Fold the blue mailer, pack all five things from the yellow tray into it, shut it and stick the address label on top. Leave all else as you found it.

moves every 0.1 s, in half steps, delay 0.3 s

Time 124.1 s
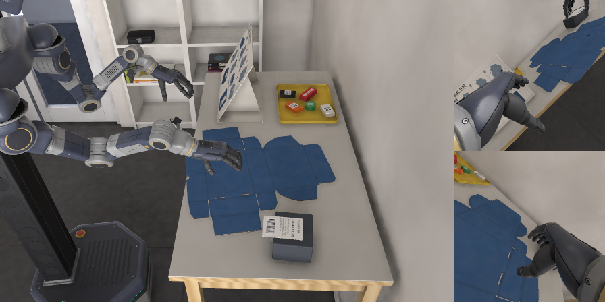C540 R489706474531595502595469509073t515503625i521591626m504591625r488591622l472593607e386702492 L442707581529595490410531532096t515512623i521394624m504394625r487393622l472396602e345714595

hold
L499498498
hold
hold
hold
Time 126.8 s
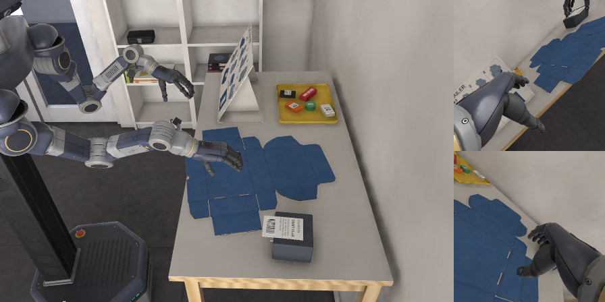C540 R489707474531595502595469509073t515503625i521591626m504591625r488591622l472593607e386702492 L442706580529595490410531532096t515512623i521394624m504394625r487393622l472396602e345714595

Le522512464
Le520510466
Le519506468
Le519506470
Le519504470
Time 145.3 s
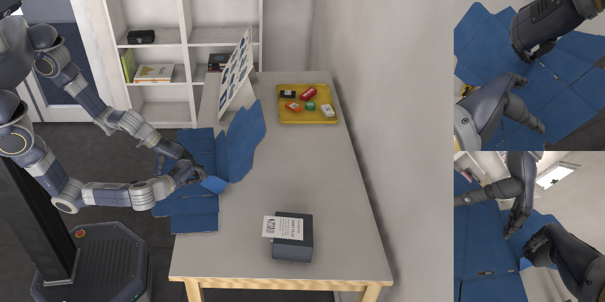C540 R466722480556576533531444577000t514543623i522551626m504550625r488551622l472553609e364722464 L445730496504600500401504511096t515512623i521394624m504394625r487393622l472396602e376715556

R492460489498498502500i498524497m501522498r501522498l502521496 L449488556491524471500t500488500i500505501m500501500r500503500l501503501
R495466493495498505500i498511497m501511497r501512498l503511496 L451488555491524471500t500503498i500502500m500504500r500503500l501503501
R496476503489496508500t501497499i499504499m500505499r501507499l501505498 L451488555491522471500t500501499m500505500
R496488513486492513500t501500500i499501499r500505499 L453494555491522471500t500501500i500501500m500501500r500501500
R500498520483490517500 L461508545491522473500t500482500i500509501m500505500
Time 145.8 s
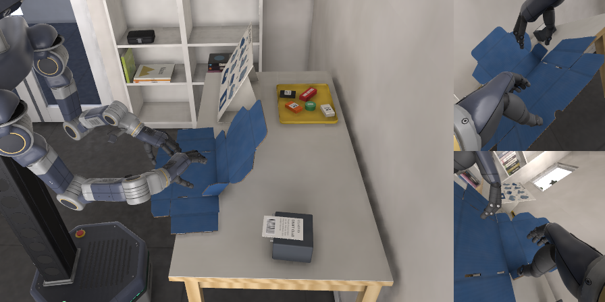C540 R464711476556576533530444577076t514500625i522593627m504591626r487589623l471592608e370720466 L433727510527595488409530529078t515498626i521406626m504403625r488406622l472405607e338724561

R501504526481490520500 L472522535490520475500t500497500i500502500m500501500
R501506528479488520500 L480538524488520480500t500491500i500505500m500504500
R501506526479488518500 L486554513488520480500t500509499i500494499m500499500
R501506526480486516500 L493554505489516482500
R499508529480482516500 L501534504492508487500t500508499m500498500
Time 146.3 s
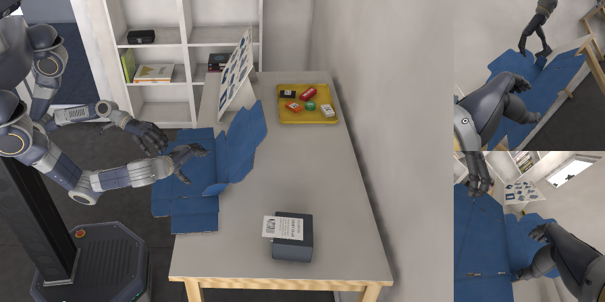C540 R463709479543587525531460586083t515498624i521596625m504596625r487597622l472597606e379716468 L423727522547584472427555542060t515488625i521415626m504411625r488409622l473407608e306715554

R499508531478480516500 L506514499497504494500
R499508531478478516500 L508504497500502498500
R499508531480476514500 L507500495
R501514528482476511500 L507500495
R502526524485480509500 L507500495
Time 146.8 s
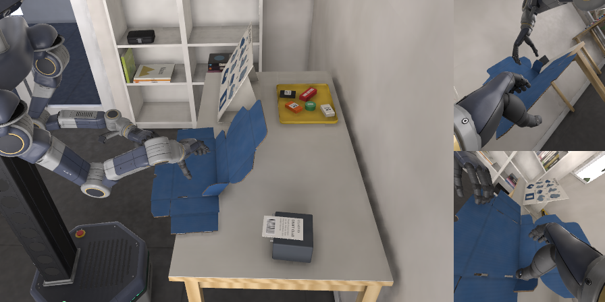C540 R463712487525596512522483596083t515498624i521596625m504596625r487597622l472597606e389711470 L422737524553575460440567545072t515496624i521409625m504410625r488409622l473407608e305714558

R502546514493488505500 L508500497
R503564508498496502500 L508500497
R503574504 L510500496
R503570504 L510500496
R502558502500500498500 L508500497
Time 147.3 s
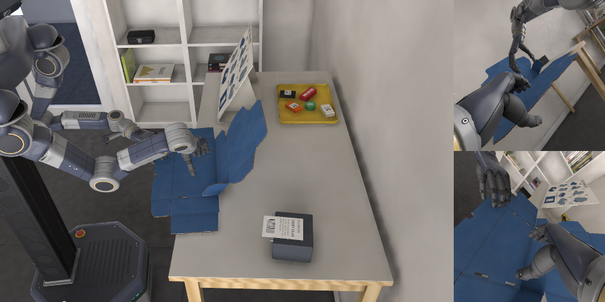C540 R464719493514599501504499600083t515498624i521596625m504596625r487597622l472597606e395707471 L425738523553575460441567545072t515497624i521409625m504409625r488409622l473407608e307716558

R500546500 L508500497
R500536500e490506504 L510500496
R498528498 L510492498
R497530496 L512468500503500504500
Ri501501501 L518446501505500507500
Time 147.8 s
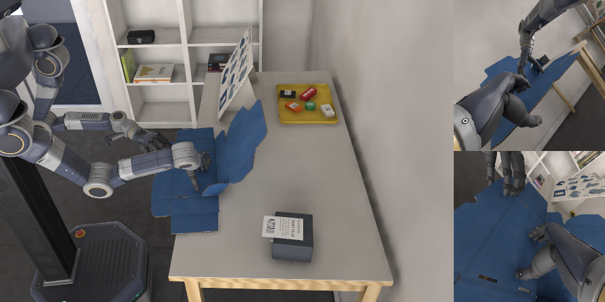C540 R465736494514599501504499600084t515497624i521596625m504596625r487597622l472597606e389711469 L428738522553575460441567545072t515497624i521409625m504409625r488409622l473407608e310717558

Rt501502501 L527440501508496509500
R499530496t501503501i502501501 L539440501508488513500
L553446501511482516500t497495501
Ri502502500 L563458503511478516500t497494501
Rt500505501i501500500m500499500 L572474506511476516500t496493501
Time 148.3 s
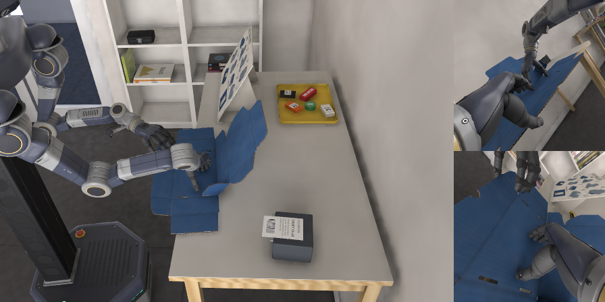C540 R465736494515599501504498600084t515497624i520595626m504596625r487597622l472597606e389711470 L431729522550578463438563547077t517501624i521409625m504409625r488409622l473407608e316719559

Rt500509501i501497500m500498500 L574490505509474517500t496491501
Rt501513501i501495500m500497500 L570502506507474515500t496490501
Ri502495501 L564514505506476513500t496489500
Rt501511501m500499500 L556526504506480511500t496489500
Rt501508501i502496501m500501500 L543528505505486507500
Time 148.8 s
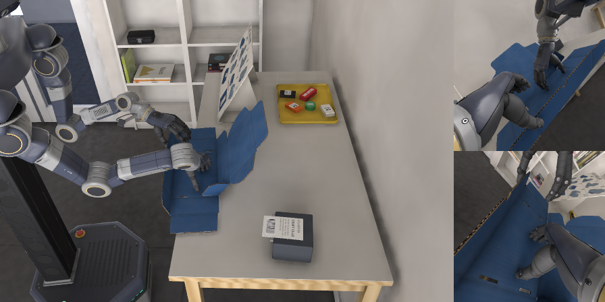C540 R465736494516599500504499600083t515497625i519596626m504595625r487597622l472597606e389711470 L446720524543588480420547537078t516503624i521409625m504409625r488409622l473407608e338724559

Rt500506501i502497501 L527522503503492506500
Rt500504501m500502500
Ri502498500 L500502502502500502500
L488494500503500504500
Rt500507501i502497501 L465486498504500511500
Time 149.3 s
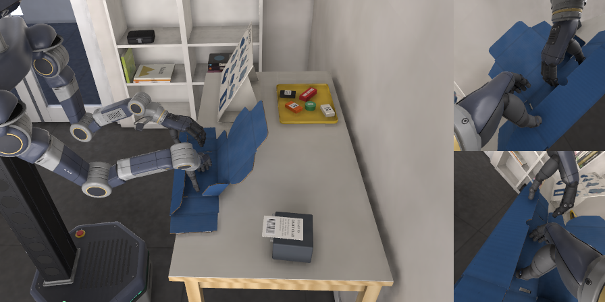C540 R465736494516599500504499600083t515497624i519596625m504593625r487597622l472597606e389711470 L458725526536593490411538525073t514497624i521409625m504409625r488409622l473407608e351723558

Ri502497501m500499500 L445482501505500517500t499496500
L435476522506498523500
Rt500509501 L428472541507498527500t500499500
L424472554507496527500t500501501
Rt500508501 L421478557507496527500t501504500
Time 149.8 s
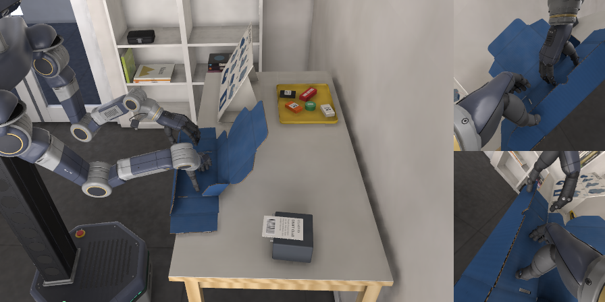C540 R465736494515599500504499600083t515497625i519596626m504595625r487597622l472597606e389711470 L451722526529595493408530524068t513493624i521409625m504409625r488409622l473407608e351723558

Rt500507501 L414490556506496523500t502505500
Rt500506501m500501500 L412506552505496519500
Ri502498500 L423524548503498518500
Rt500505500 L444542542503500516500t500501500
L477562532504500513500
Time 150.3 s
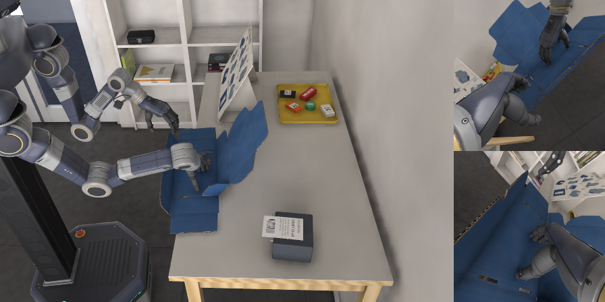C540 R465736494515599500504499600083t515497625i519596625m504594625r487597622l472597606e389711470 L429715540508600498403508521071t514495625i521409625m504409625r488409622l473407608e350723559

L512566522504500511500
Rt500504501 L543542511
Ri502499501 L563514501501500504500
Rt500503501m500501500 L569502498
L568500492500500502500
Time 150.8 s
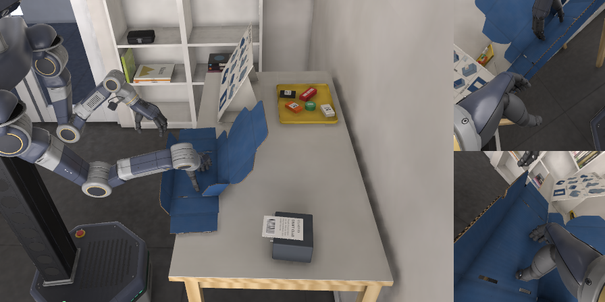C540 R465736494516599500505499600084t515496624i519596625m504595625r487597622l472597606e389711470 L417727550495600501402495519073t515497625i521409625m504409625r488409622l473407608e336724558

L563500477
L554500462
L542498450
Rt500504501i502499500 L530498442
L515498434
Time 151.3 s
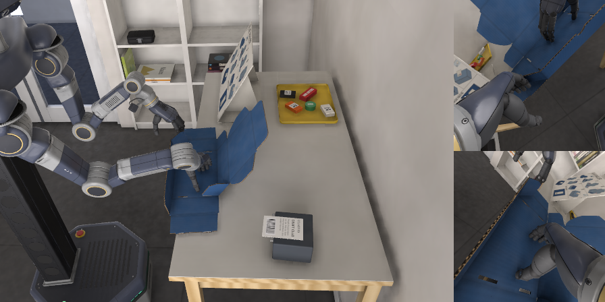C540 R465736494515599501504499600084t515496624i519595625m504595625r487597622l472597606e389711470 L434729549493600502402493519072t515497625i521409625m504410625r488409622l473407608e353723559

L498500433
L481502436
L468502445
L457500461500496500500
L455500475500492500500i501500501
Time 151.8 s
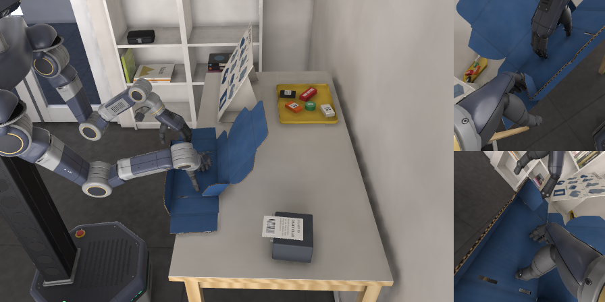C540 R465736494515599500504499600084t515496624i519595625m504595625r487597622l472597606e389711470 L440728533493600502402493519073t515497625i521409625m504409625r488409622l473407608e360721557

L458502483500490500500
L467502487500492500500
L483500493i500502500
Li500503500
Li500503500
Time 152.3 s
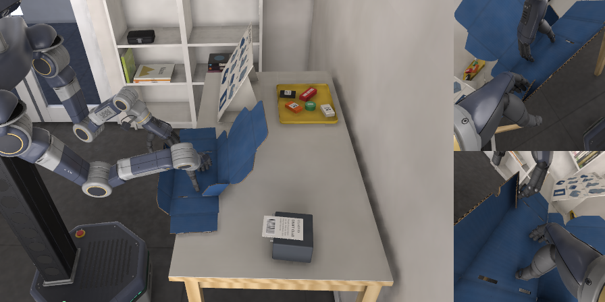C540 R465736494515599500504499600084t515496624i519596625m504595625r487597622l472597606e389711470 L430728523494600501401493514074t515497625i521407626m504409625r488409622l473407608e354723557

Li500503500
Li500503500
hold
L502502500i500503500
L504502497
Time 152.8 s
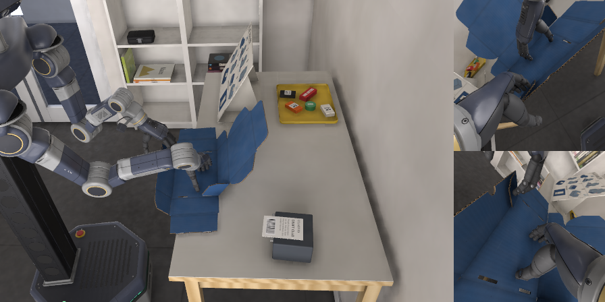C540 R465736494515599500504499600084t515496624i519596625m504595625r487597622l472597606e389711470 L427728522494600501401494512073t515497625i521409626m504409625r488409622l473407608e353723557

hold
L502502500
Li500501500
hold
hold
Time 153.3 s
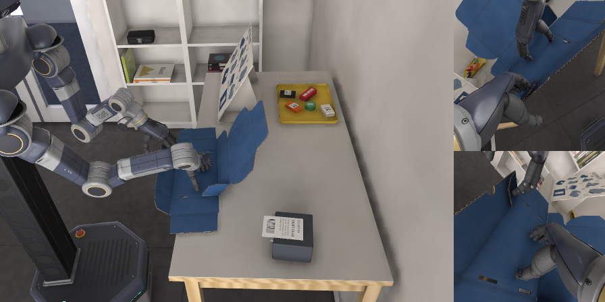C540 R465736494515599500504499600084t515496624i519596625m504595625r487597622l472597606e389711470 L428728522494600501401493513072t515497625i521410625m504409625r488409622l473407608e353723557

hold
L514494500500502502500i501500500
L533482500500506502500i501500500
L547468502500510500500i500499500
L555456502500514498500
L554436505497520494500
L546416510496526489500
L528434509498520488500
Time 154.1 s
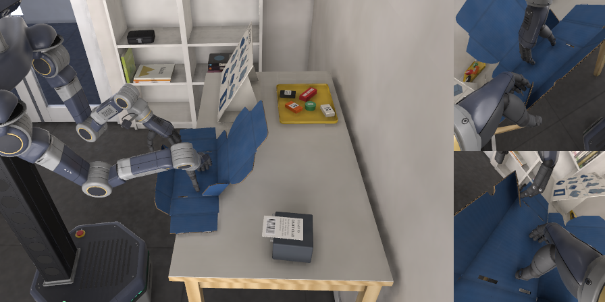C540 R465736494515599500504499600084t515496624i519596625m504595625r487597622l472597606e389711470 L433725523493600502402493517072t515497625i522410625m504409625r488409622l473407608e360721556

L511472504499510494500
hold
L502502498
L502502498
hold
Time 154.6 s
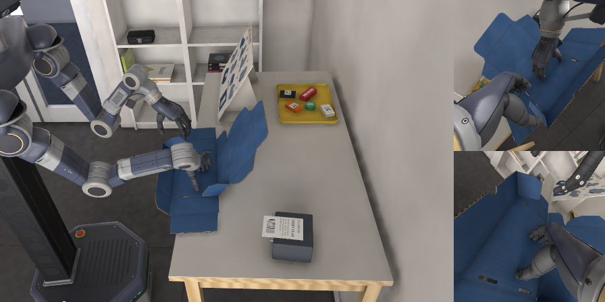C540 R465736494515599500504499600084t515496624i519596625m504595625r487597622l472597606e389711470 L443709525500600500406500533072t515497625i521410625m504409625r488409622l473407608e374716555

L502502502t500498500i500503500m500502500r500502500l500504501
L523502526494506491500t500490500i500511500m500511500r500511500l500515501
L547504561488514480500t500489500i500512500m500512500r500512500l500515501
L559508581485518474500t500489500i500512500m500512500r500512500l500512500
Rt500505501 L561508583485520472500t500490500i500512500m500512500r500512500
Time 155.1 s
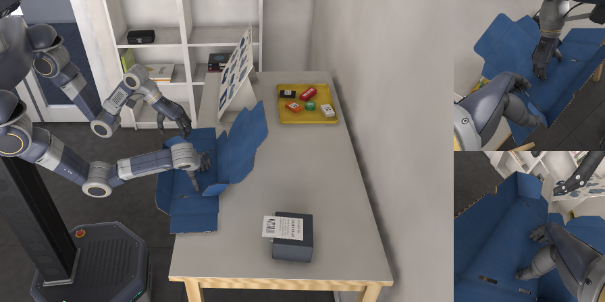C540 R465736494515599500504499600084t515496624i519596625m504595625r487597622l472597606e389711470 L444709525501600500406501534070t515496625i521412625m504411625r488410622l473410609e374716555

L563508582485520470500t500491500i500510500m500511500r500511500l500505500
Rm500499500 L563508582483520471500t500490500i500505500m500506500r500505500l500505500
Rt500506501i502498501 L563508580483518473500t500498500i500502500r500503500
Rt500507501 L564510576485518472500t501488497i500508498m500505498
L572518552488518476500t500498500i500501500m500501500
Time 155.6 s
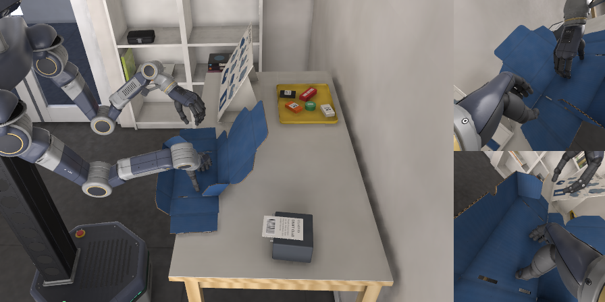C540 R465736494515599500504499600084t515496625i519596625m504595625r487597622l472597606e389711470 L461711546524596484417529548033t515479625i521431625m504431626r488430622l473427609e370718562

Ri502497501 L579526525488516480500t500490498i500504499m500503499
Rt500508501 L583536500489514484500t499503501i500497501m500498501
Rt500509501i502496501m500499500 L584542483489512486500
Rt500510501 L559544477492508489500
L525542483497504494500
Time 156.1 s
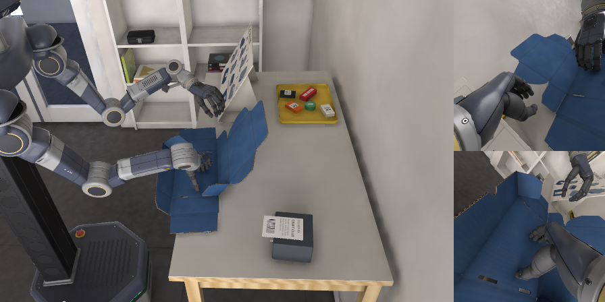C540 R465736494515599500504499600084t515497625i519596625m504595625r487597622l472597606e389711470 L481715560540585466435553554019t515469623i521436625m504434625r488432622l473430609e378713568

Rt500509501 L504540489499502496500
Rt500507501i501497501 L499540492
Ri501497500m500501500 L493536493498500498500
Rt500506501 L484530493
L466520490
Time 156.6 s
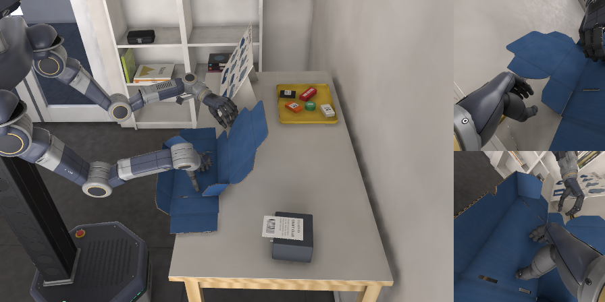C540 R465736494515599500504499600083t515497624i520596626m504594625r487597622l472597606e389711470 L491726557544580459442560555026t515473624i521433625m504432625r488432622l473430609e385709569

Rt500505501i502498501 L447504487
Rt500504501 L442492480500500500500
Ri502499501 L444488471
Rt500505500i502499500 L454486457500500500500
Rt500509501i502497501m500499500 L465480449500498500500
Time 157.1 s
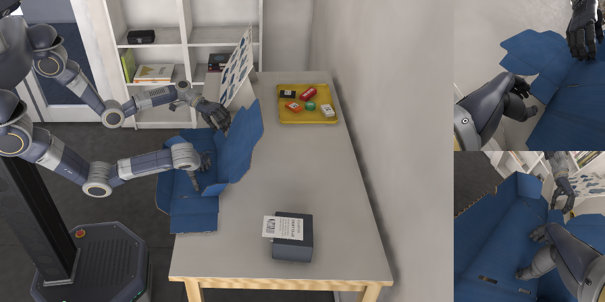C540 R465736494515599500504499600084t515496624i519595625m504595625r487597622l472597606e389711470 L482730555545579459442561554026t515473624i521431626m504432625r488432622l473430609e378714566

Rt500512501i501496501 L473482442500492500500
Rt500509501i501497501 L485488436500486500500
Rt500507501 L496498432500480502500
Rt500505501i502498500m500501500 L507506434500476500500i500499500
Rt500504501 L516516438500472500500
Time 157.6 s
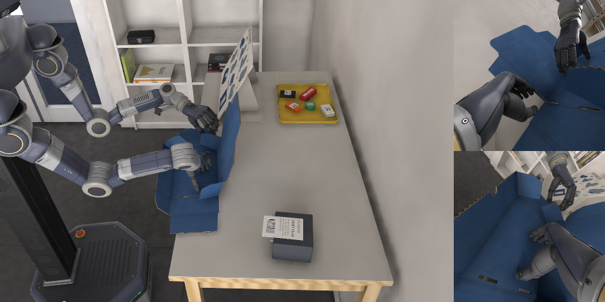C540 R465736494515599501504499600083t515497624i519596626m504594625r487597622l472597606e389711470 L472726542547579461440562551025t515473624i521434625m504432625r488432622l473430609e364720561

Ri502499500 L523522445500470500500i500498500
Rt500503501m500501500 L523522455500472500500
Rt500503500 L521520470500474500500
L508508488502484498500
Rt500505501i502499501 L490492502
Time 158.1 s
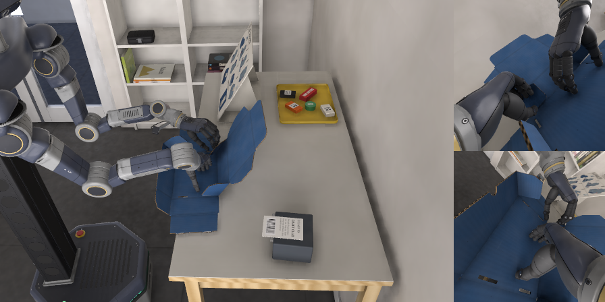C540 R465736494515599500504499600084t515496624i519596625m504595625r487597622l472597606e389711470 L475729527555579473429561534026t515474624i521433625m504432625r488432622l473430609e356722557

Rt500504501 L474478513500500502500
L462468517501506506500
L466456512506514511500
Rt500507501i502497500m500499500 L474450501509522519500
L478444492512528522500i500501500
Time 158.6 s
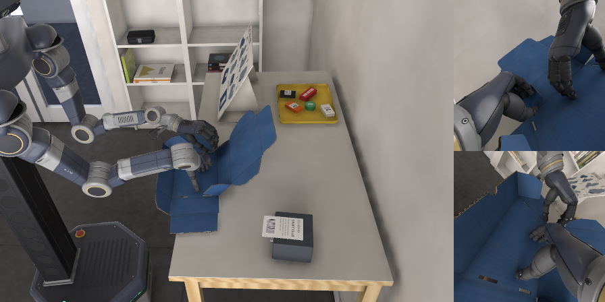C540 R465736494515599501504499600084t515496624i519596625m504595625r487597622l472597606e389711470 L473727526557579478426561528026t515474624i521432625m504432625r488432622l473430609e353723556

L480446491512530522500
Rt500506501i502498501 L487462494507520515500
Rt500505501
Rt500504501m500501500 L500498500500502502500
Ri502499500
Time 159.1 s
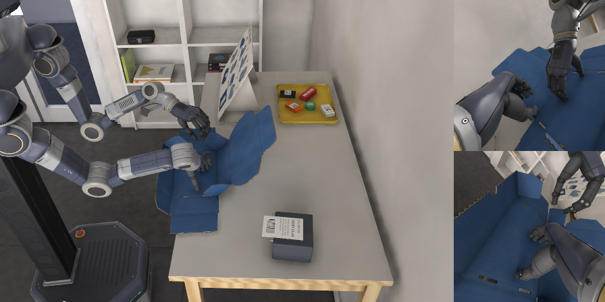C540 R465736494515599500504499600084t515497624i519596625m504595625r487597622l472597606e389711470 L465714526538589476426545549026t515474624i521433625m504432625r488432622l473430609e362721556

Rt500505500i502498500
Rt500508501i502497501m500499500
R495528497t500511501i501495501m500496500r500495500l500496502 L502502498t500503500i500497500m500498500r500498500l500497500
R495500495t501522501i501489501m500493500 L497502492506510501500t500511500i500489500m500489500r500489500l500490500
R496462490t502535498i501482501m500490499r500496500 L492502487514522502500t500519500i500481500m500481500r500481500l500482500
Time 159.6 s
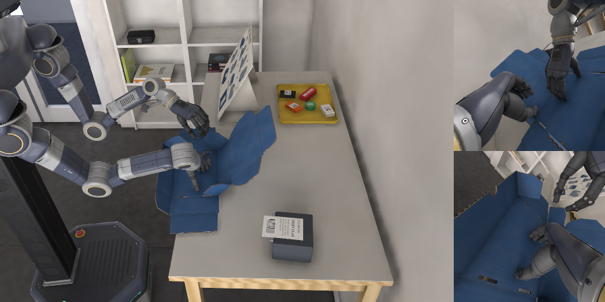C540 R465736494515599500504499600084t515496624i519596625m504595625r487597622l472597606e389711470 L465713526536590475426544551026t515474624i521433625m504432625r488432622l473430609e364720556

R498426490t503537495i501480500m500490499 L489500486518530501500t500524500i500476500m500482501r500482501l500478497
R496406490t499486499i501506499m500503500 L485498484519532503500t500518500i500482500m500483500r500483500l500484497
R493434495 L488496490514522502500
Lm500494499r500494499
R498498498
